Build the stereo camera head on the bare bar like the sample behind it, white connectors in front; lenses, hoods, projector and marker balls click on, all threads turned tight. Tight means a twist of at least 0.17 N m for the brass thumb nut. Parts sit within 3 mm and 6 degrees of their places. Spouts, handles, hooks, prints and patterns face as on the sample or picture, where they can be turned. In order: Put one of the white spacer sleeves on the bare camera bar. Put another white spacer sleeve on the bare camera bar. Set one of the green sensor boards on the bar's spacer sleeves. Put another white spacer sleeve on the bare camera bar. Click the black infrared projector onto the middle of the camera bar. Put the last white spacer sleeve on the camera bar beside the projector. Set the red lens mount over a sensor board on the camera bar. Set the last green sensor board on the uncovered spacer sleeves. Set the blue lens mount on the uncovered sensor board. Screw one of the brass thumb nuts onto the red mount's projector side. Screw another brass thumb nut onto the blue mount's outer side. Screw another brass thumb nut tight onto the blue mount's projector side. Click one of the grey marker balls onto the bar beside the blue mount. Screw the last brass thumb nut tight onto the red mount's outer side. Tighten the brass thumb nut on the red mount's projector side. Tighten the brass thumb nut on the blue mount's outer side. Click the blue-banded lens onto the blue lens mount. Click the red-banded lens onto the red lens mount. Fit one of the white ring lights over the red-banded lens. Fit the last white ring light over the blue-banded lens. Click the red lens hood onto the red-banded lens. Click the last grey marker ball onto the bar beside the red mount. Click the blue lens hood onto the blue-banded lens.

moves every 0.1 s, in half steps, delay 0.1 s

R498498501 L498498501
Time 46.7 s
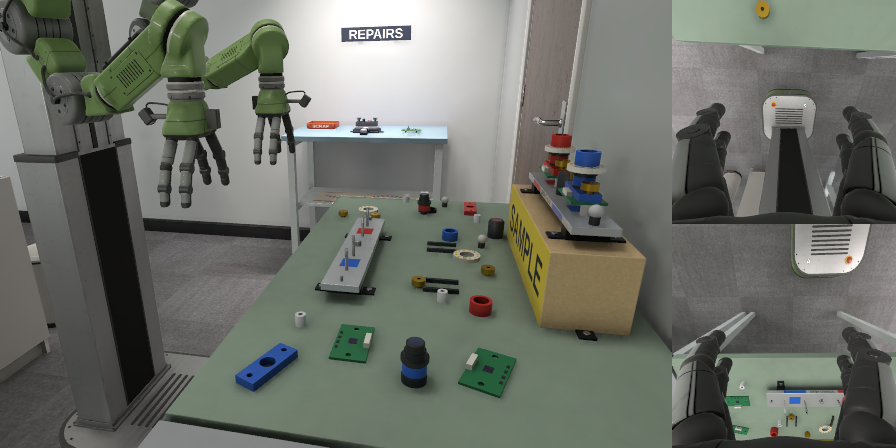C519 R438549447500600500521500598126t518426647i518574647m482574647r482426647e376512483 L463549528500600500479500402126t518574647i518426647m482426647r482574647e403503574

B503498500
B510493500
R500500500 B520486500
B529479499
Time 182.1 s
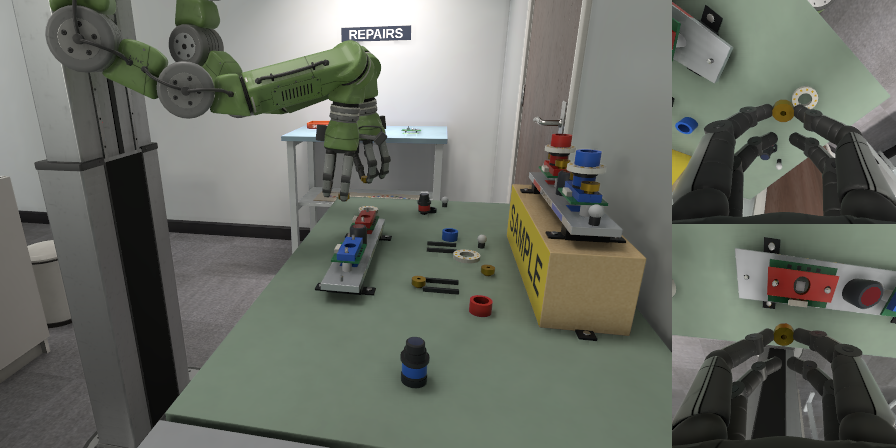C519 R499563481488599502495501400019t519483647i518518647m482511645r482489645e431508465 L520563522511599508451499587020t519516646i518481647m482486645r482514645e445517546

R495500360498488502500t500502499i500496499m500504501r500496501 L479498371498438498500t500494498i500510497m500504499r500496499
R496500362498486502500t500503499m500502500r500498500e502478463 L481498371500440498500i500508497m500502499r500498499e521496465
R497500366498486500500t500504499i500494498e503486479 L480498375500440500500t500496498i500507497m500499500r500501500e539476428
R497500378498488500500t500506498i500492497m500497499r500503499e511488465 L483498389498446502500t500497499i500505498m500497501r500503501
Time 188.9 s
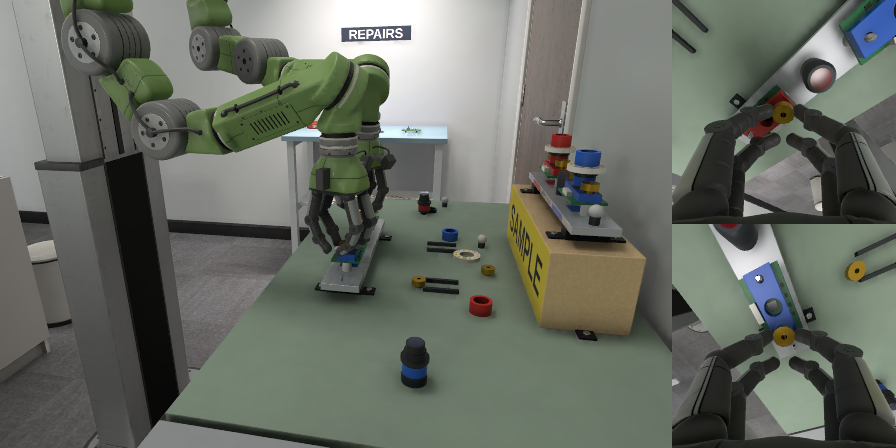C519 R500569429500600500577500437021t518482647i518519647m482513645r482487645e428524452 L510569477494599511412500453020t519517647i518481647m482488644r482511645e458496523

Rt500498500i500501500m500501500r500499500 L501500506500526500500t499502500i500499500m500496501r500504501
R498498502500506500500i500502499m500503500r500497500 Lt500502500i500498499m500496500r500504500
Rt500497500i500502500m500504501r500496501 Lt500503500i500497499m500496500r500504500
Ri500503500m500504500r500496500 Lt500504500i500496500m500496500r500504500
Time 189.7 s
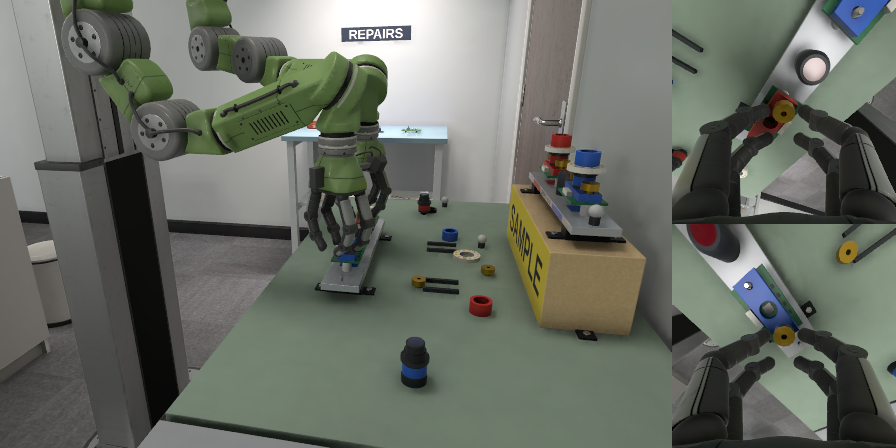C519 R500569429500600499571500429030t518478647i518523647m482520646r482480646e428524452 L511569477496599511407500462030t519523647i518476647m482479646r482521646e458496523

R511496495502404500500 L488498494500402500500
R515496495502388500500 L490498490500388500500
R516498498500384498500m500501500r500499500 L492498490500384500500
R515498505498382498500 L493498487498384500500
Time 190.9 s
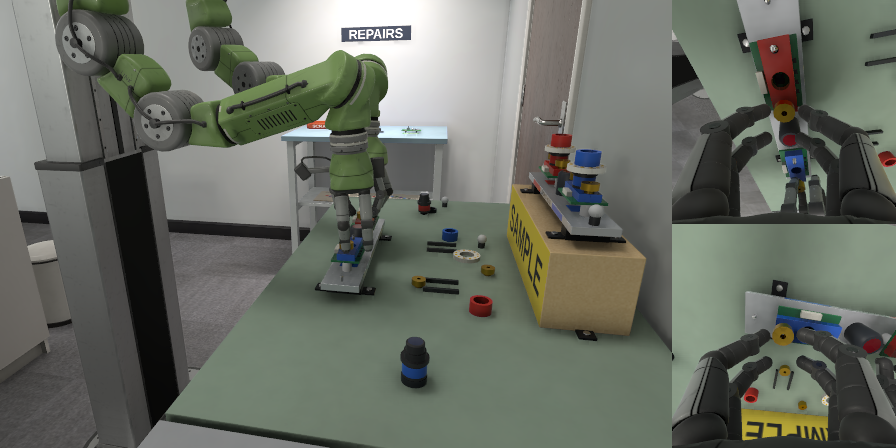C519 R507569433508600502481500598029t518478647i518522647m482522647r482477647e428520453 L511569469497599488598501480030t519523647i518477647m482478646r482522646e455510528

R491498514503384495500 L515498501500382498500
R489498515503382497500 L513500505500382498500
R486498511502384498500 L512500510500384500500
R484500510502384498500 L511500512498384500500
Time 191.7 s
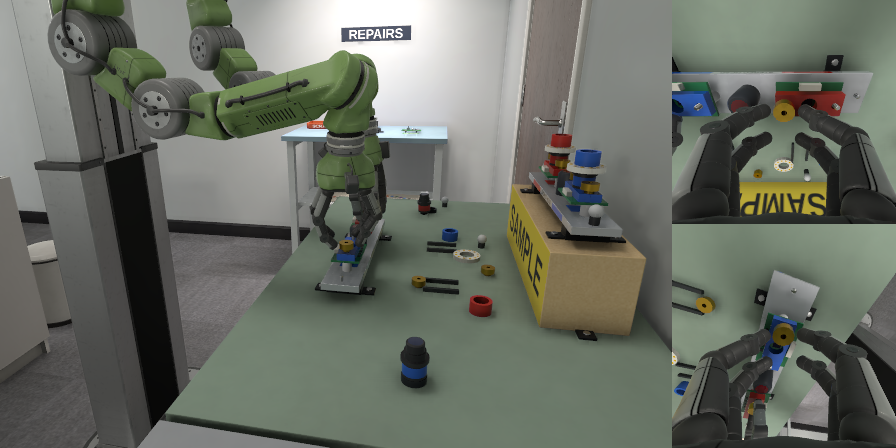C519 R501569436496599511406500467029t518478647i518522647m482522647r482477647e430514452 L517569473512599499504500600030t519523647i518477647m482478646r482522646e453514527

R484500493495382497500 L496500517500384500500
R488500490495382495500 L491500516500384500500
R489502488497384495500 L489500515500382500500
R491502488497396495500t500505500i500494500m500495500r500505500 L488500511500394500500t500495500i500505500m500504501r500496501
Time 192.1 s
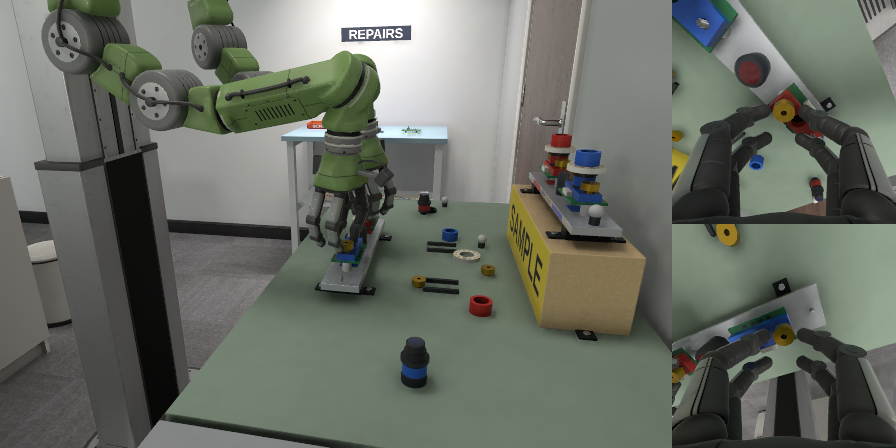C519 R499569434493600504454500411029t518478647i518522647m482522647r482477647e429512452 L515569476509599508434500575030t519523647i518477647m482478646r482522646e454514526

R493502489499414494500 L489500507500414500500e508492492
R497500497t500505500m500495500r500505500 L493500504500458500500t500495500i500505500m500505500r500495500e505492497
R499500504500514500500t500503499i500494498m500496499r500504499 L500500502500516500500t500497499i500504499m500504499r500495499e500496500
R501498512501566504500t500508497i500487495m500490496r500511496 L506500499500566500500t500492497i500511496m500510496r500489496
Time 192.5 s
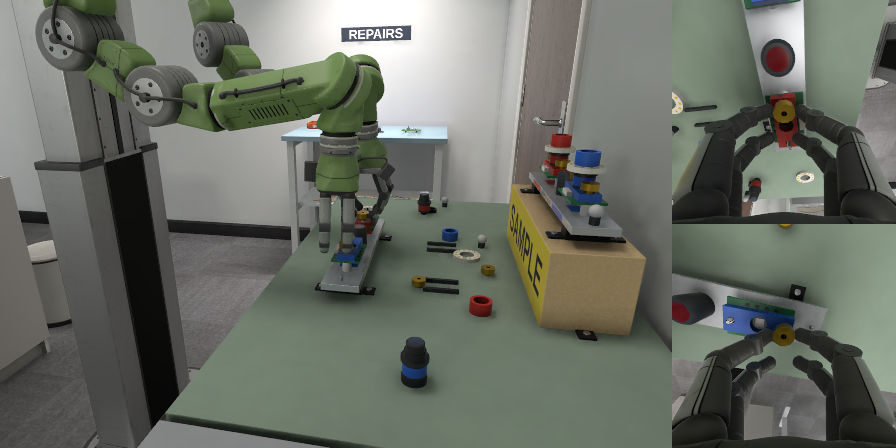C519 R498570433495600501494500400022t518481647i518519647m482517646r482483647e427510453 L514569477505599511409500542021t519518647i518481647m482483647r482517647e456513524

R504498516501600506500t500512495i500481492m500485493r500515493 L509500494500600500500t500488495i500518493m500516493r500484493
R508498517501616506500t500510495i500484493m500489495r500511495 L510500490500616500500i500517493m500513494
R511496514503620505500t500512496i500483494m500494498r500506498 L505498487500620500500t500489496i500518493m500508497r500492497
R512496510505620503500t500511497m500497500 L501498487500620500500t500490497i500515495m500504499r500496499
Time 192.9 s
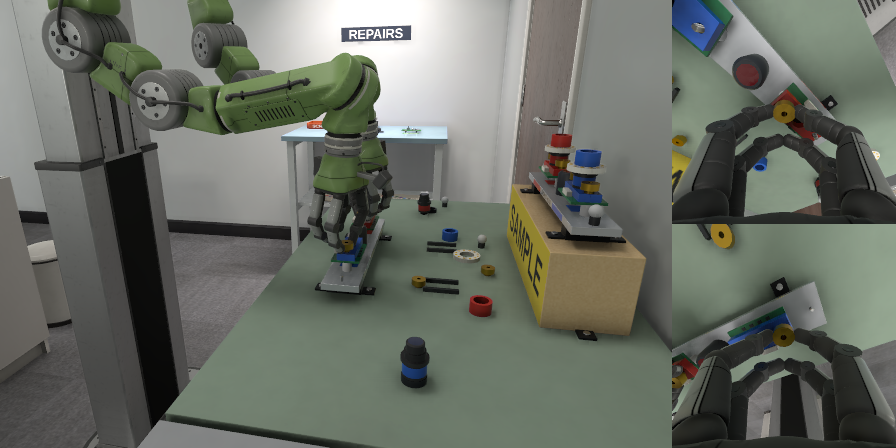C519 R500570435493600506432500426019t518483646i518517646m482507642r482494642e429512452 L516570475511599506457500590018t519517646i518483646m482493642r482506642e454513525

R514496507504620501500t500512496i500482493m500495499r500505499 L499498486500620500500t500491497i500514495m500502500r500498500
R513498505502622500500t500511496i500483494m500497499r500503499 L495498487498622500500t500492497i500512496m500501500r500499500
R515498501502622500500t501508497i500487496m500501500r500499500 L491500488498620500500t500494498i500510497m500499501r500501501
R514498497500622500500t501506498i500490497m500503501r500497501 L489500488500620500500t499495499i500507498m500497501r500503501
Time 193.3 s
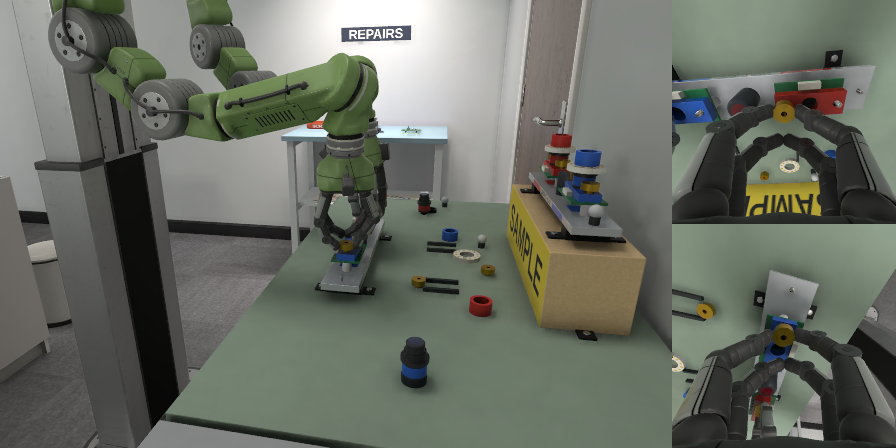C519 R504569437502599512401500517019t518483647i518518647m482507643r482493643e429516452 L516570471510599493552501585018t519517646i518483646m482493643r482507643e453513528

R513498493498622500500t500505499i500492498m500505502r500495502 L486500491500622500500t499497499i500506498m500495501r500505501
R510498492498622502500t500504499i500493498m500505502r500495502 L485500495500622500500i500505499m500495502r500505502
R508500488499620504500t500504499i500494498m500505502r500495502 L483500498500620500500t500498499i500504499m500496502r500505502
R505500487497622505500t500503498i500495498m500504501r500496501 L482500500500622500500t500497499i500505499m500499501r500502501
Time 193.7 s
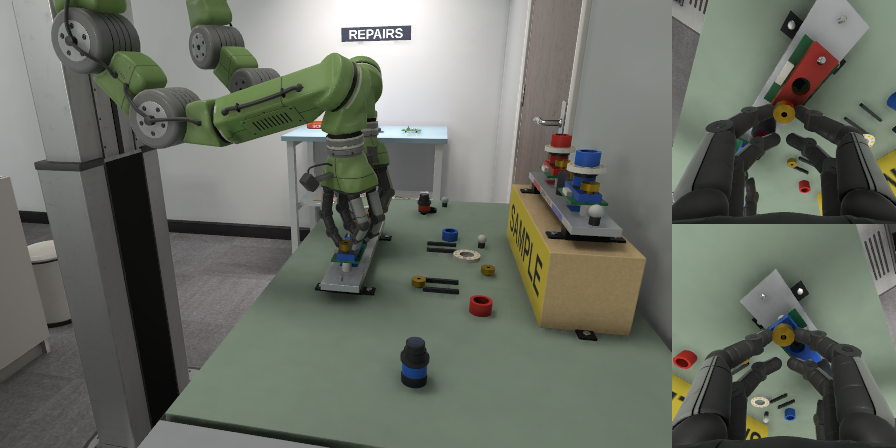C519 R506569435508599507442499582020t518482647i518518647m482512645r482489645e428519452 L513570469502599488597501524019t518517647i518482647m482488645r482511645e454512528

R503500485497622507500t500503499i500496499m500503501 L482498504500622500500t500496499i500507498m500501500r500499500
R498500484499622506500 L483498508500622500500t500495499m500502499r500498499
R495500485502620508500t501506498i500491497m500497499r500503499 L484500510500620500500
R491500486504620507500t501509497i500487495m500492497r500508497 L487500513498620500500i500506498m500500499
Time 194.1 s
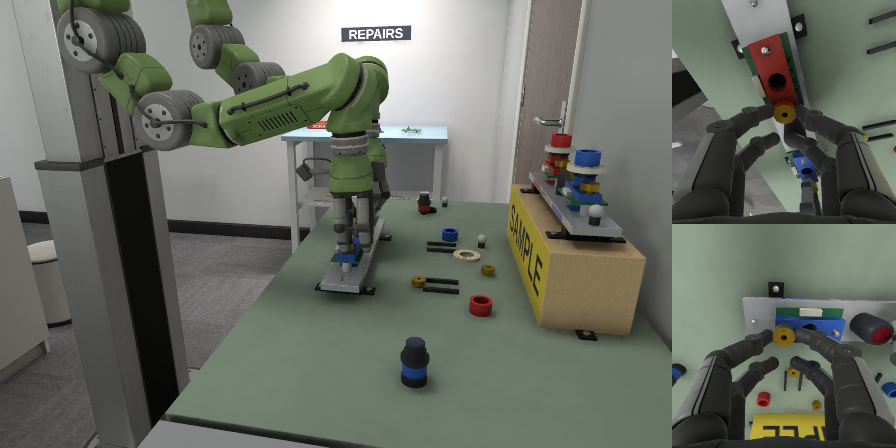C519 R507570431505600498538500592021t518482647i518518647m482514645r482486645e430520452 L509570470491599492572501431019t518518647i518483647m482489645r482511645e457508527

R487500487503622505500m500493498r500507498 L489498515498622500500t500497498i500504498m500498500r500501500
R484498491503622503500t500508497i500488496m500496499r500504499 L494498518500622500500t500497499i500504499m500497501r500502501
R480498494504620501500t500507498i500490497m500500501r500500501 L496500517500622500500
R481498498504620499500t500505498i500492497m500503501r500497501 L500498518500622500500t500494498i500508497m500503499r500497499
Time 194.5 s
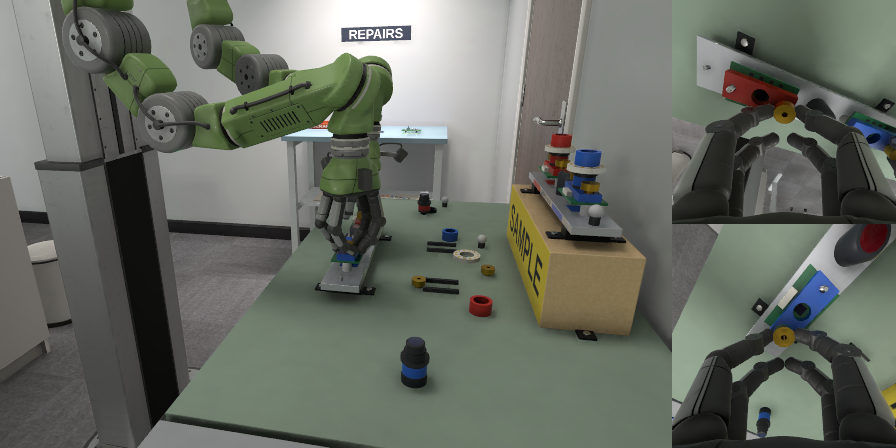C519 R504570428501600499596500528020t518483647i518518647m482508644r482492644e431521451 L508570474488599501491500400020t518518647i518482647m482486645r482512646e458503525

R480498502502620500500t500504499i500493498m500505502r500495502 L504498518500620500500t500492497i500512495m500507497r500493497
R481498506500622502500t500503499i500494498m500505501r500495501e496508501 L508500517500622500500i500511496m500506498r500495498e502462491
R482498510498622502500i500495499m500504501r500496501 L511498514500622500500t500493498i500510497m500503499r500498499
R484498512498608500500t500502499i500497499m500501500r500499500 L510498510500608500500t500497499i500505499m500499501r500501501
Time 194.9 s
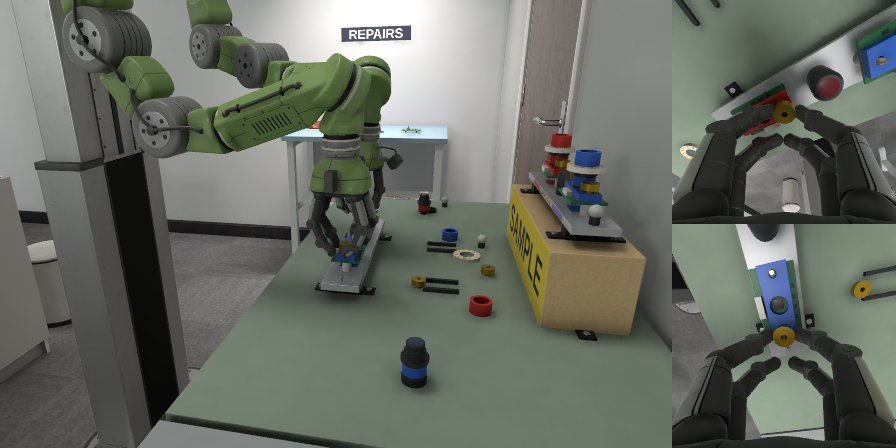C519 R500570429499600500582500443021t518482647i518519647m482513645r482487645e428523452 L510570477493599511417500445018t519517646i518483646m482492643r482507643e458497523

R489498513498588500500t500501500i500499500m500497499r500503499 L510498506500588500500t500499500i500500501m500498501r500502501
R494498510498558502500t500499500i500501500m500498499r500502499 L505498505500558500500t500501500i500499500m500497501r500503501
R497498505500526502500t500498500i500501500m500500499r500500499 L501500504500526500500t500502499i500499499m500496500r500503500
Ri500502499m500502500r500498500 Lt500502499i500498499m500496500r500504500
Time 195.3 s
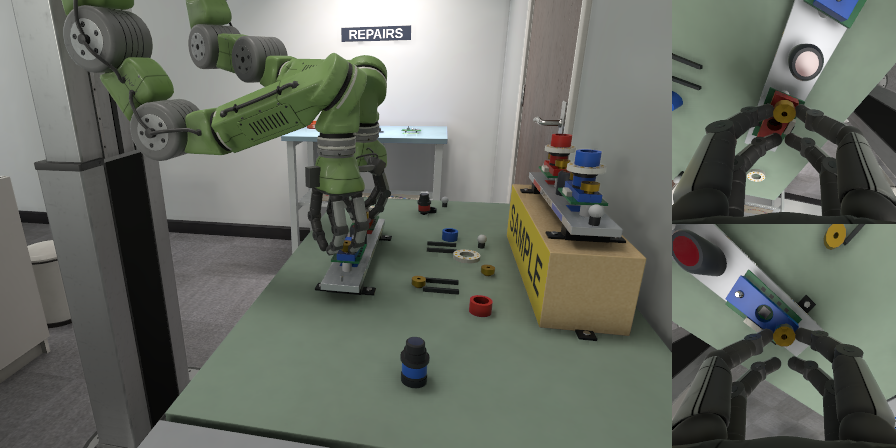C519 R499570430498600499549500413023t518481647i518520648m482512645r482489644e427524452 L512570478498599513401500486022t519519647i518481647m482490644r482510644e458496523

Rt500497500i500502500m500503501r500497501 Lt500503500i500497500m500496500r500504500
Ri500504499m500507501r500492501 Li500496500m500496500r500504500
R498498502i500502500m500508502r500492502 Li500498500m500494501r500507501
R498498502500494500500r500493501 L498498502498494498500m500494502r500507502
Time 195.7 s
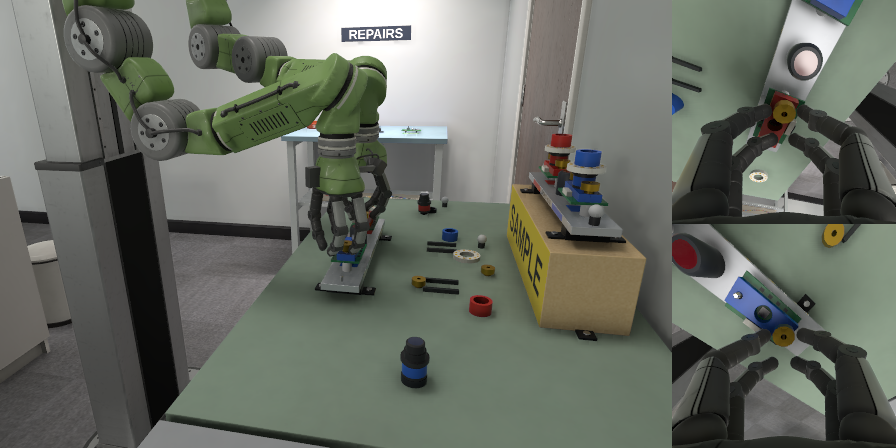C519 R499570430498600500549500413029t518478647i518523647m482517645r482483645e428524452 L512570478498599513401500487028t519522646i518478646m482485644r482514644e458496523

R502498498500470498500i500499500m500504501r500496501 L494496501498470498500m500494502r500506502
R505496495500442498500 L492496500500442500500r500504501
R506496492502416498500 L489496496500412500500
R511498493502398500500m500501500 L486496493500390500500r500502500
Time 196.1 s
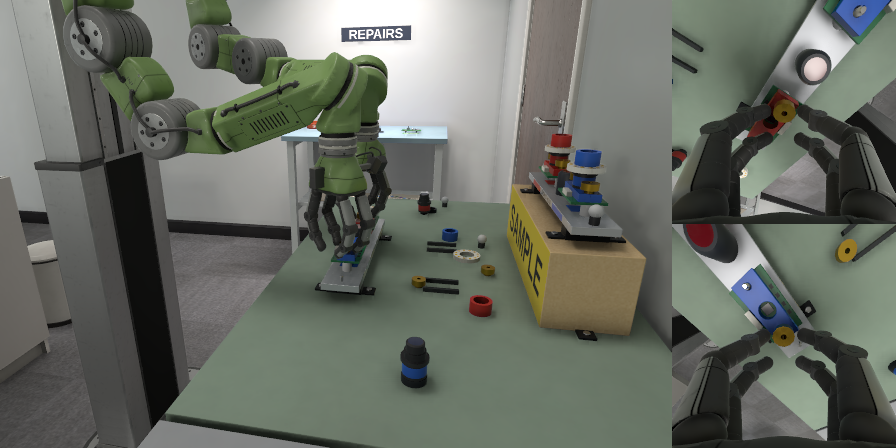C519 R500570429500600500578500438029t518478647i518523647m482522647r482478646e428523452 L510569477494599511414500449028t519522647i518478646m482479646r482521646e458497523

R513498495500388500500 L488498490500380500500
R514496497500388500500 L489496488500378500500
R515496501500388498500 L493496487500380500500
R515496505498388498500 L495498487500380500500
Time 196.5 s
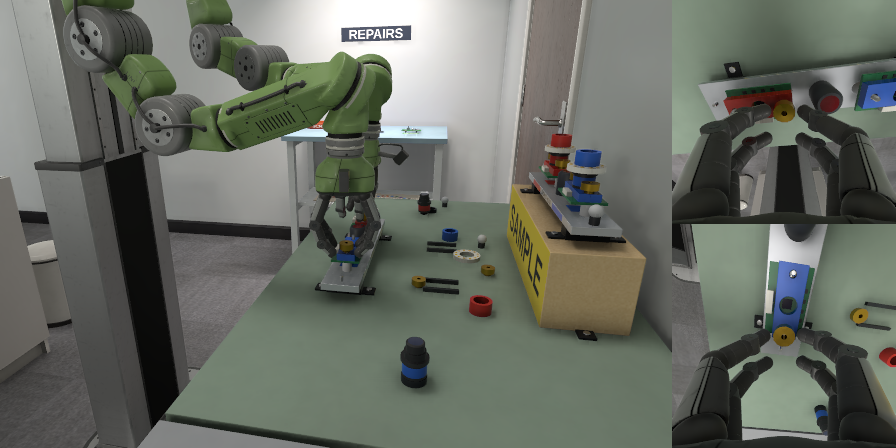C519 R504569428500600500599500515029t518478647i518523647m482522647r482478646e431521451 L508569474488599502485501401028t519522647i518478646m482479646r482522646e458501524

R512496510496388499500 L499498488498378500500
R511496512495390497500 L504498489498380500500
R508498517497388495500 L508498490500380500500
R506496517497388495500 L508498490500380500500
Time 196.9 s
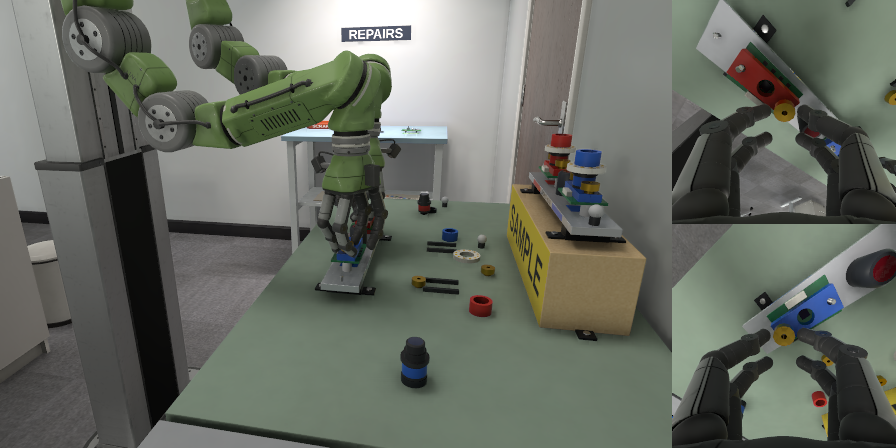C519 R506569430503600498556500583029t518478647i518523647m482522647r482478646e431520452 L509569471491599492567500426028t519522647i518478646m482478646r482522646e457506527

R504496516496388493500 L511498493500378500500
R500498516498390492500 L513498495500380500500
R496498517501390494500 L514498499500380500500
R493498516501388496500 L513500503500380500500
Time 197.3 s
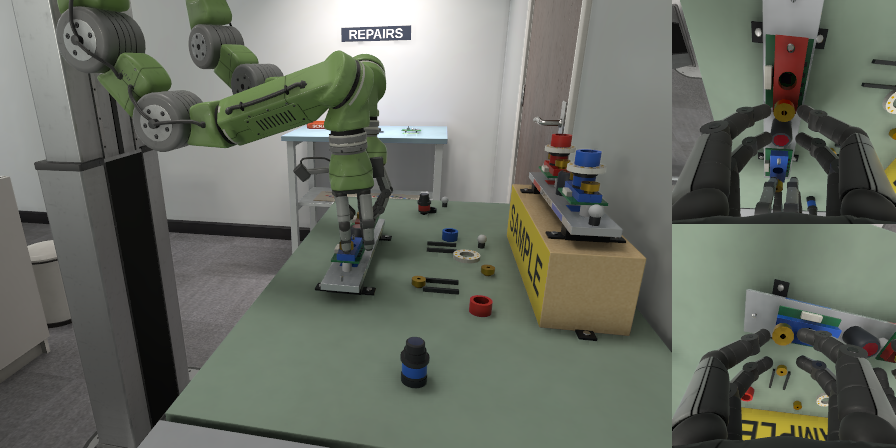C519 R507569433508600502478500597029t518478647i518523647m482522647r482478646e428520452 L513569469500599488600500505028t519522647i518478646m482478646r482522646e455510528

R491498514501388496500 L512500508500378500500
R489498513503388495500 L512500510500378500500
R486498511503388497500 L511500512500380500500
R486498509502388500500 L507500515500380500500m500499500
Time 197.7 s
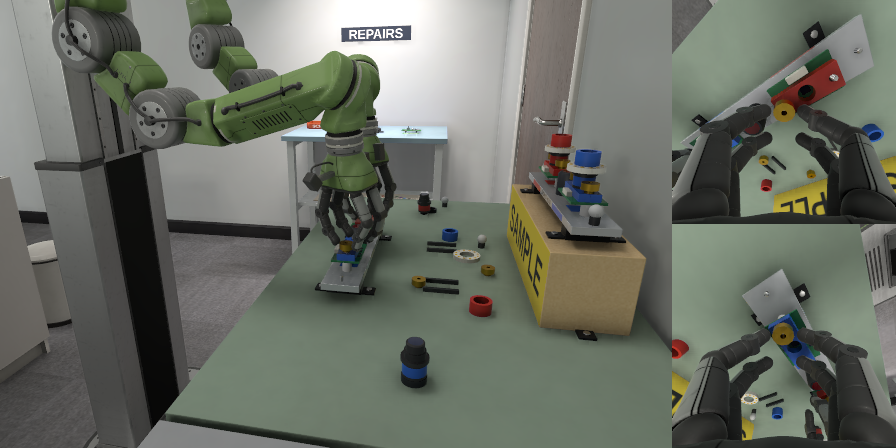C519 R505569436506599511413500549029t518478647i518523647m482522647r482478646e428518452 L516569471509599493559500581028t519522647i518478646m482478646r482522646e453513528

R485498505500388500500 L504498516500378500500
R484500502498388500500 L500498516500378500500
R484500500498388498500 L496500519500378500500
R483500498496388499500 L496500517500380498500
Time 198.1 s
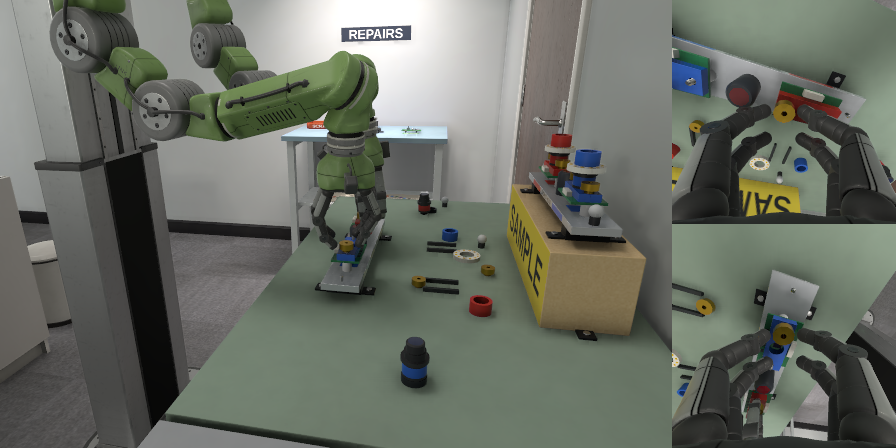C519 R502569436496599511405500470029t518478647i518523647m482522647r482478646e430515452 L516569475511599503473500596028t519522647i518478646m482478646r482522646e454513526

R485500495495388497500 L491500516500380500500
R486500493497388495500 L489500513500384500500t500497500i500503500m500502500r500498500
R489500488497388495500 L488500511500404500500t500495500i500504500m500504500r500496500
R491502488497392495500t500505499i500496500m500497500r500503500 L491500506500436500500t500495500i500504500
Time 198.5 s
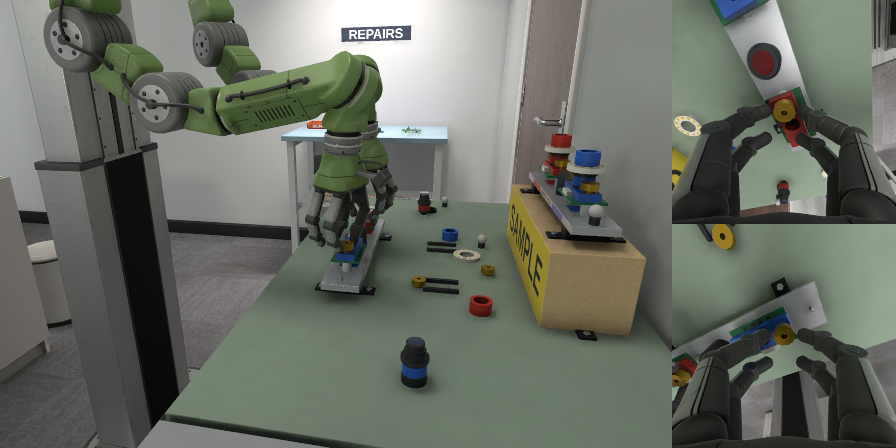C519 R499569435494600505449501414029t518478647i518523647m482522647r482478646e429513452 L515569477506599510415500553025t519520647i518479646m482478646r482522646e455513525

R493502489497408495500t500506499i500495500m500495500r500505500 L497500503500492500500i500504500m500504500r500496500
R496502493499438496500i500495500m500495500 L503498497500546500500t500497499i500504499m500503499r500497499
R498500500500492500500t500502499i500497499m500498499r500502499 L507498494500588500500t500492497i500511496m500509497r500490497
R500498508500546502500t500506498i500490496m500492497r500508497 L508500492500612500500t500487495i500518493m500516494r500484494
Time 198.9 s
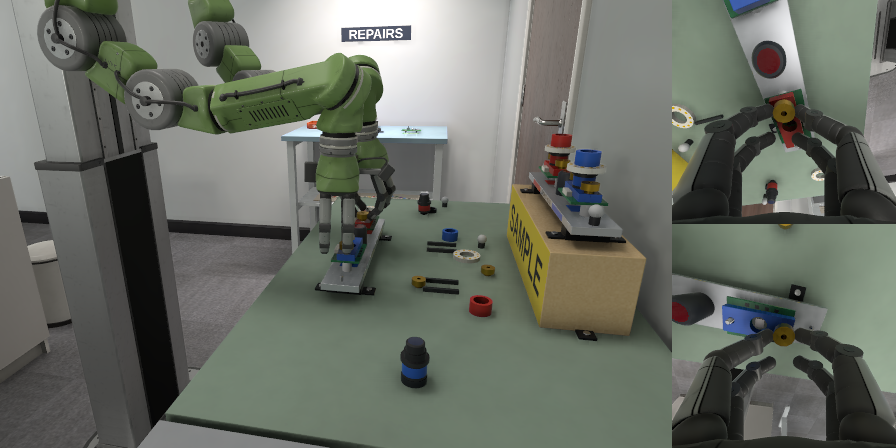C519 R498570432495600500499500400021t518482646i518519647m482518646r482483646e427511453 L515570477508599509425500566019t519517646i518482646m482484645r482515645e455513525

R503498514501588504500t500511496i500483493m500485494r500515494 L508500488500620500500t500487495i500519492m500515494r500485494
R506496517501612506500t500513494i500481492m500484493r500516493 L505498487500622500500t500486495i500520492m500511496r500489496
R510496516503620505500t500515494i500481492m500488495r500512495 L501498485500620500500t500488496i500517494m500504499r500496499
R511496512505620505500t500514495i500481493m500493498r500506498 L497498486500620500500t500490496i500514495m500501500r500499500
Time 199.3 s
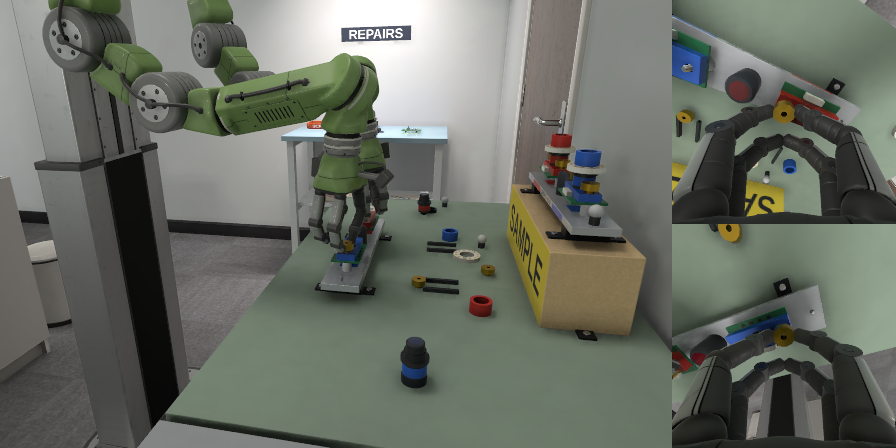C519 R500570435493600506431500427018t518484646i518517646m482506642r482494641e429513452 L517570473512599500503500600018t519516647i518483646m482494642r482506642e453514527

R512496510505622503500t500513496i500481493m500494498 L493498487498622500500t499491497i500511497m500499501r500501501
R513496505504622501500i500482493m500495498r500505498 L489500488498622500500t499493498i500508498m500496502r500504502
R515498503502622500500t500511496i500484494m500497499r500503499 L486500491500622500500t500495498i500507498m500495502r500505502
R514498499500620500500t500508497i500488496m500500501r500500501 L484500493500620498500t500496499i500505499m500494502r500506502
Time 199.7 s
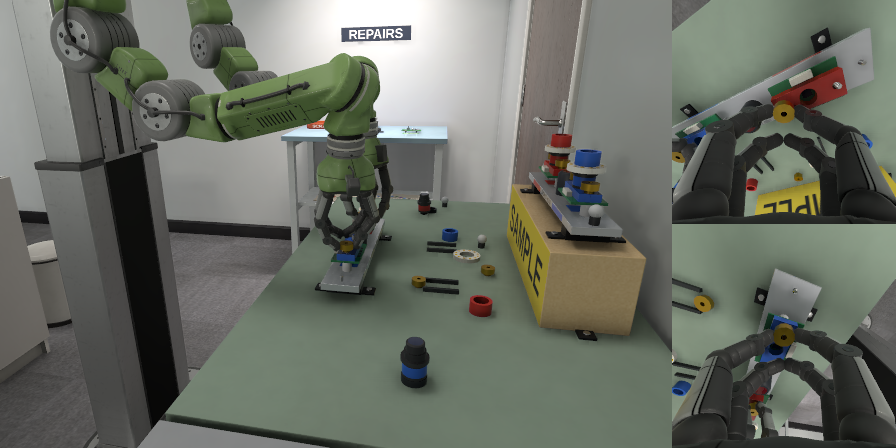C519 R503570437501599512400500508018t518484647i518517646m482506642r482494642e429517451 L515570470507599490580500560019t518517647i518482647m482490644r482509644e453513528

R511498495498622500500t500506498i500491498m500503502r500497502 L483500496500620500500t500497499i500504499m500495501r500505501
R511498493498622500500t501505498i500493498m500505502r500495502 L482500500500622500500i500503499m500496501r500504501
R508500492497622503500t501504499i500495499m500506502r500494502 L482500504500622500500m500497501
R506500488497622505500t500503499i500496499 L483500506500622500500t500495498i500505498m500501500r500499500
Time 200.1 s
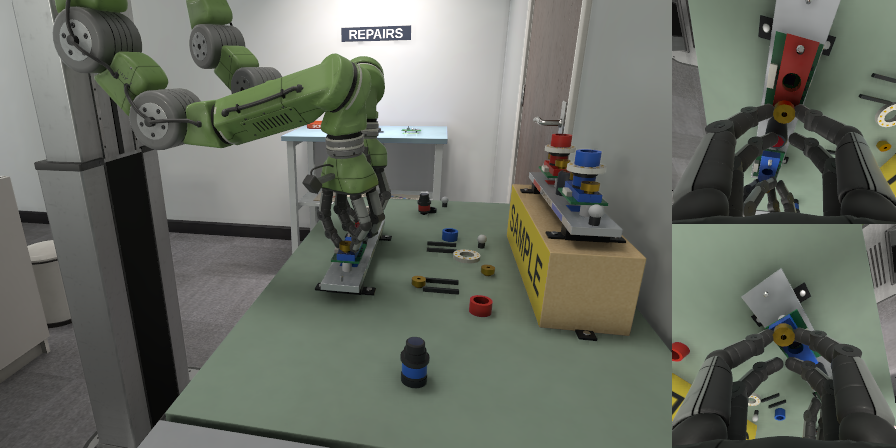C519 R506570435508599507435500576019t518483647i518518647m482510644r482490644e428519452 L512570469498599488599500487020t518517647i518482647m482486645r482514645e455511528

R503500487499622506500t500503499i500497499m500504501r500496501 L484498510500622500500t500493498i500508498m500504499r500496499
R501500485499622506500i500498499m500503501r500497501 L487498513500622500500t500492497i500510497m500505498r500495498
R496500484502622508500 L489500515500620500500m500504498
R493500485504620507500t500505499i500495499m500500499r500501500 L491500516500620500500i500508497m500501499r500499499
